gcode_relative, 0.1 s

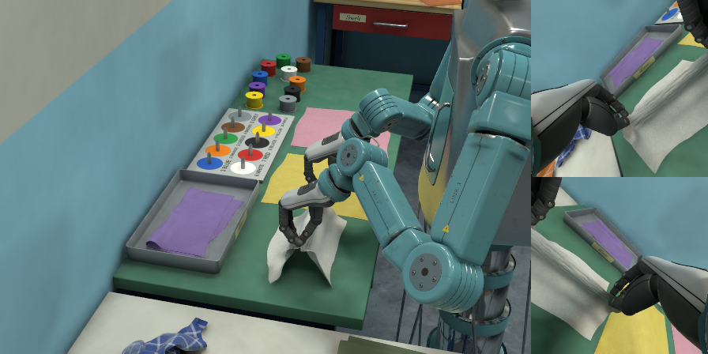R 351 -51 87, 2 -1 -100, 100 -10 2, 0, tips 15 35 123, 21 50 123, 3 46 125. L 369 140 87, 2 1 -100, -100 9 -2, 0, tips 16 -40 123, 21 -53 125, 4 -42 123. Base. Camera 229 1361 917, 15 -86 -49, -98 -18 2

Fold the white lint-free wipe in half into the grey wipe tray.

T1 G91 G1 X2.4 Y-0.7 Z11.9 A0.1 B-1.0 C0.5 S0.0
T2 G91 G1 X2.7 Y-0.6 Z12.2 A0.0 B-0.7 C0.5 S0.0
